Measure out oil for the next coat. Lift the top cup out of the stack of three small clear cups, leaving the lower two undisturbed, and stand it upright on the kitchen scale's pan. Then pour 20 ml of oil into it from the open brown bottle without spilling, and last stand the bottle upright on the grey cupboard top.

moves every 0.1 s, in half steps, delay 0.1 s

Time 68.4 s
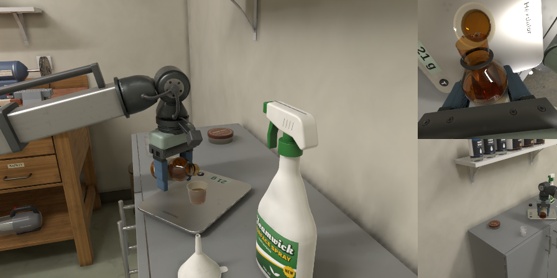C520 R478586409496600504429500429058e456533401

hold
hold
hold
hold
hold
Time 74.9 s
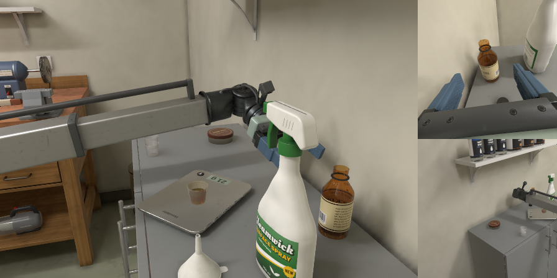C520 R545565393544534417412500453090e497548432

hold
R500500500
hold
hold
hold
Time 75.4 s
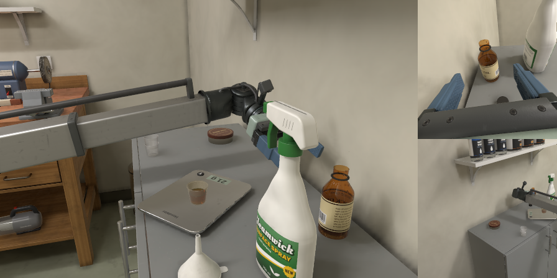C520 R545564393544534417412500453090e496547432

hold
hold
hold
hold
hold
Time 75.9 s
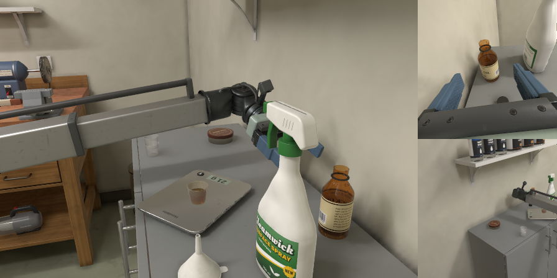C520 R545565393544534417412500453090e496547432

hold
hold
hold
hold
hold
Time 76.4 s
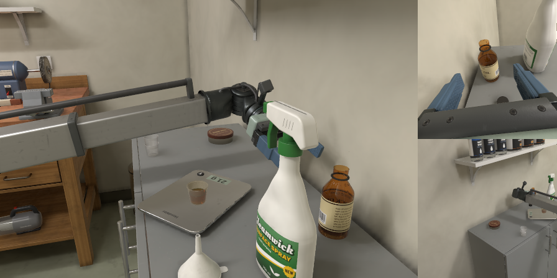C520 R545565393544534417412500453090e496547432

done
